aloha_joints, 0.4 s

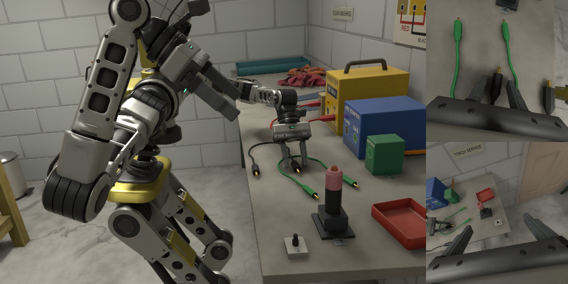R joints -34 77 102 126 -78 110 25, 273 -420 332, 71 0 -71, 0 -100 0, 110. L joints 64 30 -73 105 -102 63 -15, 423 -32 21, 7 -59 -80, -99 -11 0, 43. Torso joints 352. Base. Camera 308 -963 480, -13 92 -37, 99 10 -10
[1.114, 0.516, -1.269, 1.824, -1.782, 1.108, -0.267, 0.39, -0.590, 1.349, 1.786, 2.202, -1.361, 1.922, 0.441, 1.00, 0.352, 0.000, 0.000, 0.000]

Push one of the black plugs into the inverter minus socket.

[1.112, 0.509, -1.278, 1.818, -1.796, 1.108, -0.258, 0.39, -0.590, 1.349, 1.785, 2.202, -1.361, 1.922, 0.441, 1.00, 0.352, 0.000, 0.000, 0.000]
